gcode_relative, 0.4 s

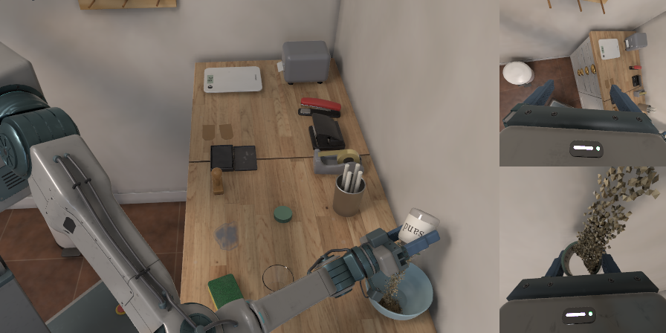R 548 -776 221, 85 -45 29, 53 66 -52, 59. L 434 381 450, 55 -11 -83, 41 -83 38, 110. Camera -119 -891 957, 54 48 -69, 67 -75 0

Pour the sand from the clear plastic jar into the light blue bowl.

T1 G91 G1 X-5.9 Y-5.1 Z14.5 A6.6 B-9.9 C3.3 S49.3
